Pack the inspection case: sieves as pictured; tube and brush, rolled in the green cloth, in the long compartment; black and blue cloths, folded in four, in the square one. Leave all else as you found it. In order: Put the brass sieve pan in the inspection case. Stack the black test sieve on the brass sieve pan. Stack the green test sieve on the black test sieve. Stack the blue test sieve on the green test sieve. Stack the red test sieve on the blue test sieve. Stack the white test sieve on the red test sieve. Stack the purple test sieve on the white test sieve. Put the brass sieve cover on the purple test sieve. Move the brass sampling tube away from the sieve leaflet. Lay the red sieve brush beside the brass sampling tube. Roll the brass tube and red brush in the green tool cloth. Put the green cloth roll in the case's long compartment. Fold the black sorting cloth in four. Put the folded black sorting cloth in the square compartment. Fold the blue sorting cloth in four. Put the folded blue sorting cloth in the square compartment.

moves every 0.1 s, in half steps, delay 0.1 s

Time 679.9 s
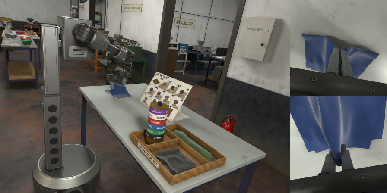C520 R445653693507599507572500431012e471567640 L469649719492599492574501433003e424556747

hold
hold
R500500500500500500516 L501500498
R500502500
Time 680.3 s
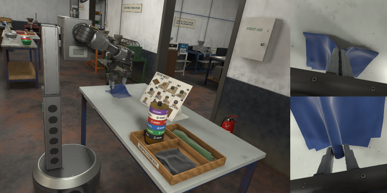C520 R445652693507599507572500431031e471567640 L469649719493599493574500433003e424556747

R500502500500500500514
R500504500
R500504500
R498506499
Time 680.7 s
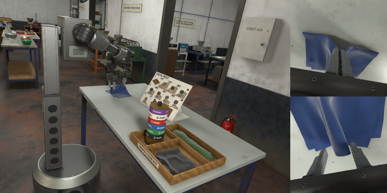C520 R445653693507599507572500431052e471567640 L469649719493599493574500433003e424556747

R498508499
R500514500
R500518500500500500503e497504501
R500520500e497504501
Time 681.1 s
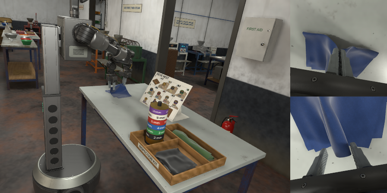C520 R444655693507599507572500430052e470568640 L469649719493599493574500433003e424556747

R500518500
R501512498
hold
hold
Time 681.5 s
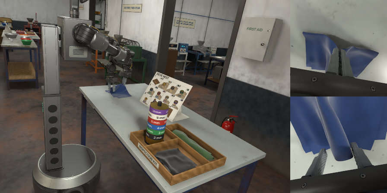C520 R445658693507599507572500431055e470569640 L469649719493599492574500433003e424556747

hold
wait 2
R500508500500500500503
R501516498500500500505
R501520498
